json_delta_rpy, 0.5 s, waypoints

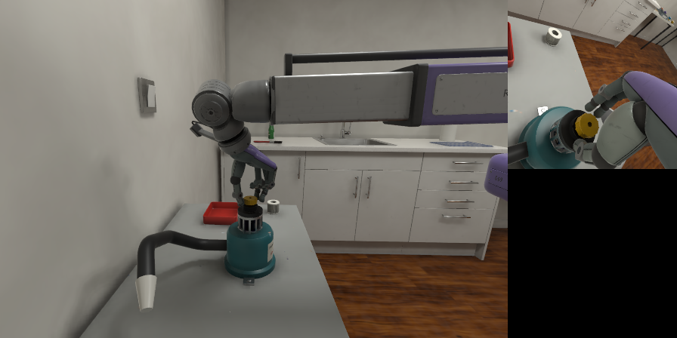R 670 51 166, 3 3 -100, -58 -82 -5, 40, tips 15 20 122, 24 75 123, 6 75 122, -9 31 79, -18 32 71. Base. Camera 549 565 361, 21 -95 -23, -98 -22 1

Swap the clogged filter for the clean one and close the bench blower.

{"arm": {"position": {"x": -0.3, "y": 0.3, "z": -0.1}, "rotation": {"roll": 0.2, "pitch": 0.3, "yaw": -0.4}, "grip": 0.31, "thumb": {"thumb_x": 0.1, "thumb_y": 6.6, "thumb_z": 0.0}, "index": {"index_x": 0.0, "index_y": -6.2, "index_z": 0.0}, "middle": {"middle_x": 0.0, "middle_y": -6.2, "middle_z": 0.0}, "ring": {"ring_x": 0.7, "ring_y": 0.2, "ring_z": -0.5}, "little": {"little_x": 1.0, "little_y": 0.1, "little_z": -0.3}}, "base": {"forward": 0.1, "left": 0.0, "turn_left": 0.0}}
